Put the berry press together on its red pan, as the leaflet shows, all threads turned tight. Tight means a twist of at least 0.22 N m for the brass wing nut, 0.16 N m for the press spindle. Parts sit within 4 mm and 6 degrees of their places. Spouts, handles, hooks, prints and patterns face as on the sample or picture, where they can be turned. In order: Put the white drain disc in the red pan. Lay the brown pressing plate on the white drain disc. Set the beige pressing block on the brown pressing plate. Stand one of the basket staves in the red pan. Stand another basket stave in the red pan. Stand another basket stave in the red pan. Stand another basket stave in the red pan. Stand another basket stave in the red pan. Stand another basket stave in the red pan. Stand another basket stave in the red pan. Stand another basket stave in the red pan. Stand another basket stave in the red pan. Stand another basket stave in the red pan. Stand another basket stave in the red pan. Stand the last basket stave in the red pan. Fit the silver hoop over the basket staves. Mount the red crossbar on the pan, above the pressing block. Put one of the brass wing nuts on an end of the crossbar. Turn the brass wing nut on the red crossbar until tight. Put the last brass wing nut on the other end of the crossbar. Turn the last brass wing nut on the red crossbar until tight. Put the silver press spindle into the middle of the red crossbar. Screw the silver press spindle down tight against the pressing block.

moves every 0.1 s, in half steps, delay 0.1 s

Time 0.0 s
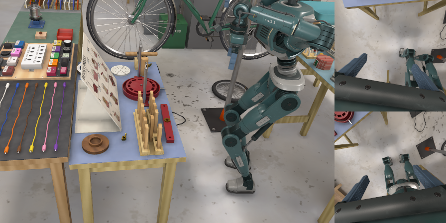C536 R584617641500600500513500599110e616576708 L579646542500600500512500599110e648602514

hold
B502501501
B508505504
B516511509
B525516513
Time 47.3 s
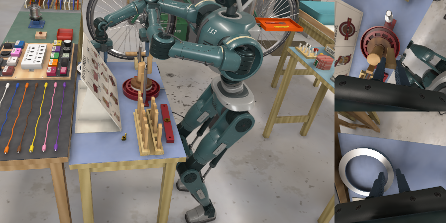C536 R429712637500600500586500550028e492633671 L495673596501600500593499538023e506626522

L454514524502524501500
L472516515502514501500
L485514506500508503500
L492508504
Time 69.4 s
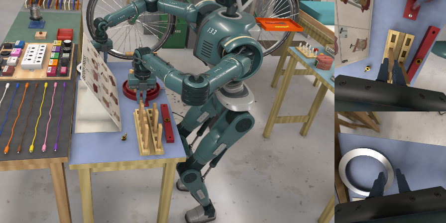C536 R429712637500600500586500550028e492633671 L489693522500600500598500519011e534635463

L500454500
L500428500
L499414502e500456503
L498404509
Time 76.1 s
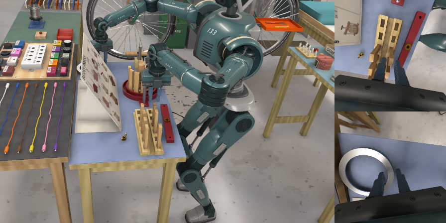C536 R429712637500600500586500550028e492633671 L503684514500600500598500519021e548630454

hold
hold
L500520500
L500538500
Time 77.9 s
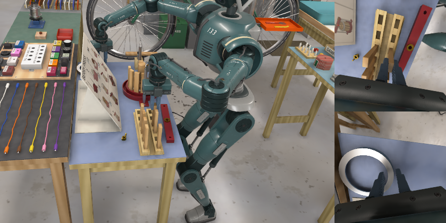C536 R429712637500600500586500550028e492633671 L504692513500600500598500519011e549633453

L499404502
L490398515500504497500
L476406532500508497500
L456432560500512500500
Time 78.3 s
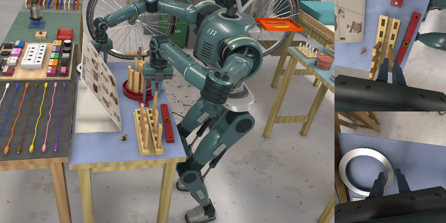C536 R429712637500600500586500550028e492634671 L503673514500600501598500518011e548625455

L441456581500516500500
L433472590500520500500e413470576
L433474590502520501500
L433476590502520501500
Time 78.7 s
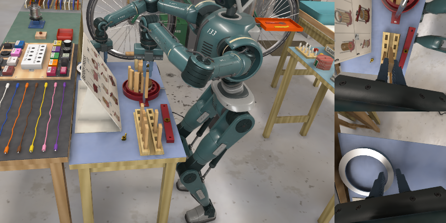C536 R429712637500600500586500550028e492633671 L494663527501600500600499509011e532618467

L435476594502518501500
L445476598500518503500
L460474602500520503500e454478597
L473474608500520503500e464478597
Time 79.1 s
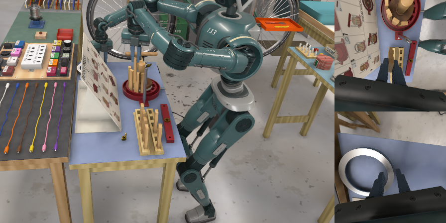C536 R429712637500600500586500550028e492633671 L479656549501600501600499493011e518615486

L482474610502520501500e470480602
L485476612502520501500e477484606
L487476613500518500500e484486614
L489488608500518500500e490494609
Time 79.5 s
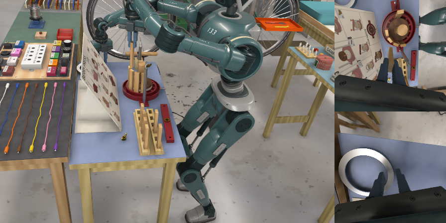C536 R429712637500600500586500550028e492633671 L474651572501600501598499479011e511610508

L488508599502518501500e497504598
L491550565
L495590527502504501500
L497606503
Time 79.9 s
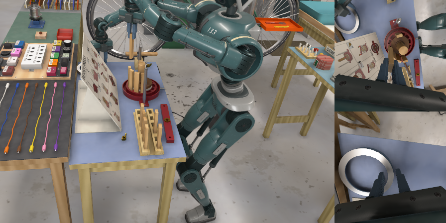C536 R430712637500600500586500550028e492633671 L472653592501600501595499468011e509611528

L498598499500500500500
L500574500e494534492
L500550500e498518493
L500528497
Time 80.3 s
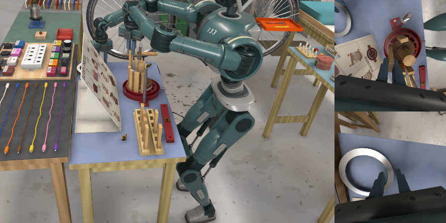C536 R429712637500600500586500550028e492633671 L472673592501600501594499467011e507622526

L500514497
L500506500
hold
hold
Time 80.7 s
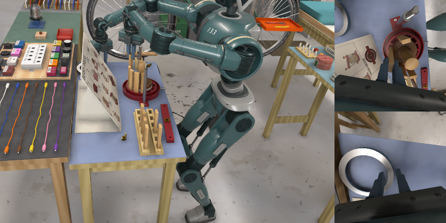C536 R429712637500600500586500550028e492633671 L472677592501600501595500467011e506623526

hold
L500512500
L498524499
L498534499
L500536500
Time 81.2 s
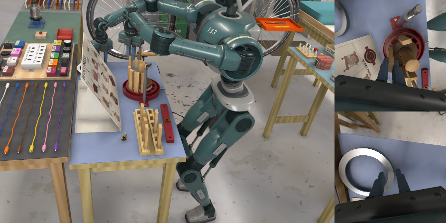C536 R429712637500600500586500550028e492633671 L472680592501600501595500467011e506625526

L500532500
L500528500
L500526500
L500524500
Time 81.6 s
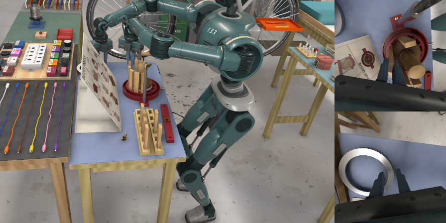C536 R429712637500600500586500550028e492633671 L471687592501600501595499468011e506629526

L502520501
L500516500
L500508500
hold
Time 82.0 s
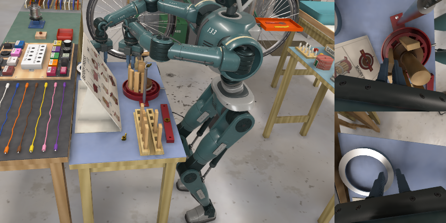C536 R429712637500600500586500550028e492633671 L471691592501600500595500468011e506631526

hold
L500502500500500500510
hold
hold
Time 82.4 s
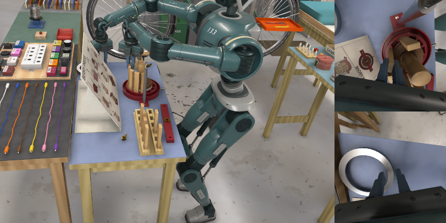C536 R429712637500600500586500550028e492633671 L472691592501600500595500468016e506631526

hold
L500488500
L501468498
L502446491500498500500e502464491
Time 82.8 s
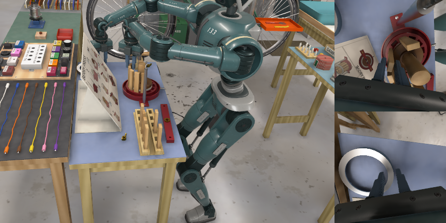C536 R429712637500600500586500550028e492633671 L472690592501600500595500467021e506631526

L505428478500496500500
L510432451500492500500
L517454423500486500500
L522480404500482500500
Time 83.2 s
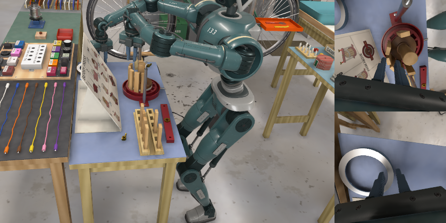C536 R429712637500600500586500550028e492633671 L473677585500600501596500472021e506623520

L523500400500482500500e520494397
L523510397500482500500e526498400
L524514398498480499500e532500405
L524514395498480499500e538504407
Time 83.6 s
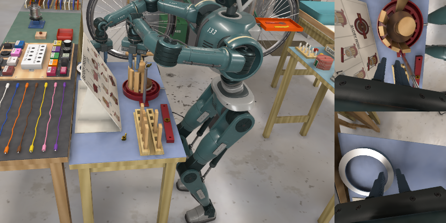C536 R429712637500600500586500550028e492633671 L478676564499600501599501485021e510622499

L524514395500480497500e545506408
L523512397500482497500
L524514398498482499500
L523514397498480499500
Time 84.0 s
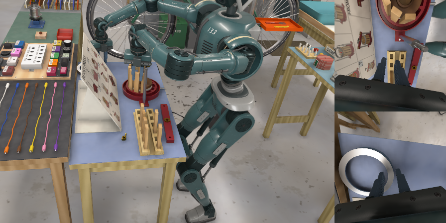C536 R429712637500600500586500550028e492633671 L483679542500600501600500499021e520623480

L524514395500480500500
L522512401500482500500e568508434
L521512409498484499500e563506446
L517514426498486499500e556504458
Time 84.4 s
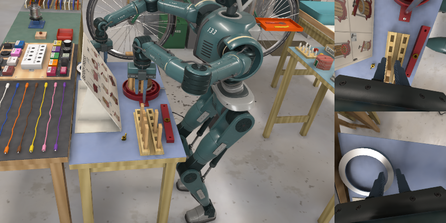C536 R429712637500600500586500550028e492633671 L489682521500600501599500513021e534626464

L513518446498490499500
L507514470499494502500
L503506487
L501502496
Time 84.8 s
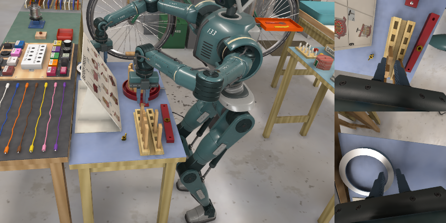C536 R429712637500600500586500550028e492634671 L491685511500600500598500519021e543627457

hold
hold
L499520502
L499538502
L500542500501500498500
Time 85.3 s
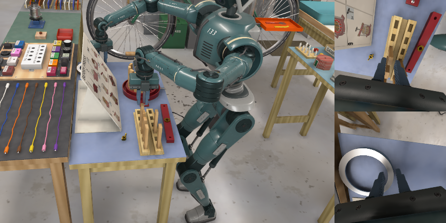C536 R429712637500600500586500550028e492634671 L491688511500600500598500519021e543628457

L500532500
L500518500
hold
hold
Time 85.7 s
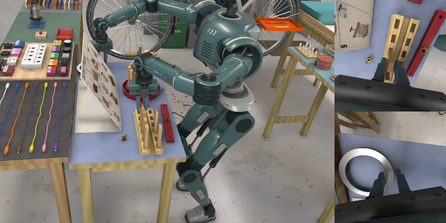C536 R429712637500600500586500550028e492634671 L491693511500600501598500519021e542631457

L500500500498500499479
hold
L500500500500500500500
hold
hold
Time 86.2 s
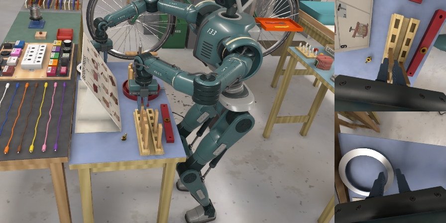C536 R429712637500600500586500550028e492634671 L491693511501600500598499519011e542631457

hold
L500476500
L500448500
L500420500
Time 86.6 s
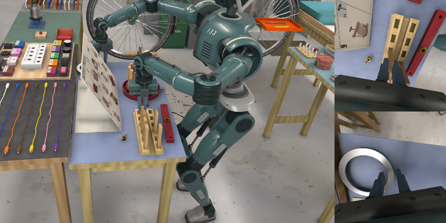C536 R429712637500600500586500550028e492634671 L491692511501600500598499519011e542630457

L499404504500502500500e503456503
L496398520500506500500
L493404543500514500500
L487434572500524500500
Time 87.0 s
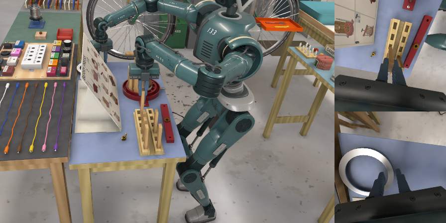C536 R429712637500600500586500550028e492633671 L491673512500600501599500517011e542622458

L484458598500534500500
L482472610500538500500e430474572
L482474612500540500500e432476579
L482474612500538500500e437476585
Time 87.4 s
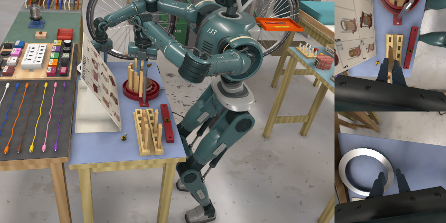C536 R429712637500600500586500550028e492633671 L488662531501600500600499495011e530616470

L482476612500538500500e443480591
L482474612502538501500e451482594
L482474612502538501500e457486599
L481474611502538501500e464486603
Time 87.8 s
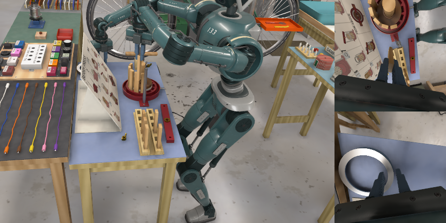C536 R429712637500600500586500550028e492633671 L484656554501600500595499468011e517611489

L482474612502538501500e470488608
L482474612502538501500e478488611
L482476610500538500500e488490615
L480486608500538500500e495500616
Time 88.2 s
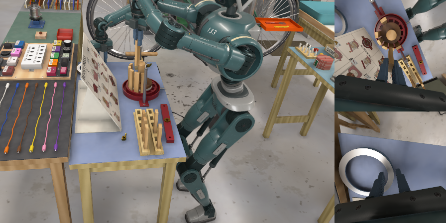C536 R429712637500600500586500550028e492633671 L480651578501600500582499443011e511609512

L483506602502536501500e499508611
L488550568502524501500e496526564
L493590530
L496606505502502501500
